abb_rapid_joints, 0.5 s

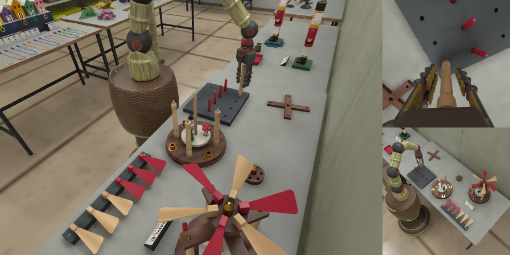R joints -27 13 35 93 0 39 141, 514 244 88, 0 0 -100, -91 42 0, 44. Torso joints 194. Base. Camera 814 -846 726, -38 65 -66, 87 48 -3
MoveAbsJ [-26.6,12.6,34.5,93.3,0.4,39.3,141.0], vmax, fine, tool0;
g_MoveTo 43.7;
Set_torso [194.4];
Set_base [0.0,0.0,0.0];

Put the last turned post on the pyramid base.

MoveAbsJ [-26.6,12.9,34.8,93.3,0.4,38.6,141.1], vmax, fine, tool0;
g_MoveTo 3.7;
Set_base [0.1,0.0,0.0];
